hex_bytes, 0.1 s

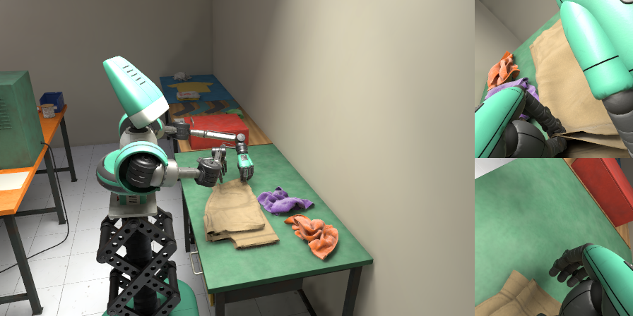R -84 969 1770, 19 98 -1, -23 5 97, 52, tips 15 13 124, 21 81 125, 4 80 125, -13 81 122, -28 83 109. L 40 974 1764, 3 99 -11, -24 11 96, 0, tips 15 -37 124, 22 -50 126, 8 -50 126, -13 -47 122, -27 -49 109. Base. Camera 1841, 0 43 90, 100 -1 0

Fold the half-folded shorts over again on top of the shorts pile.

80880682880A7FE7FC748800800800800800800800800800800800800800800800800810817800800800FF2800800800800800800800800800800800800800800800800800800
